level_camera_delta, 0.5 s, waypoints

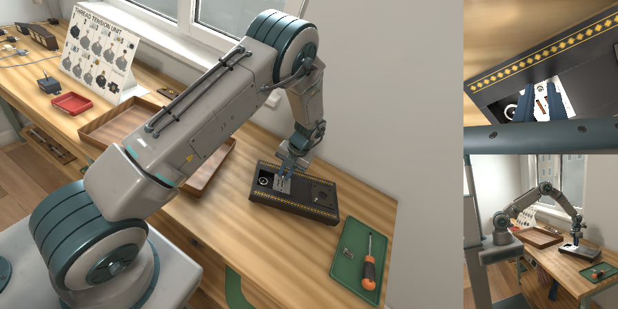R 300 596 548, 0 100 0, 83 0 -56, 16. Base. Camera 662, 13 69 71, 98 -18 0

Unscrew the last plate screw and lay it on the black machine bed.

R500500500500500500484 B500500500
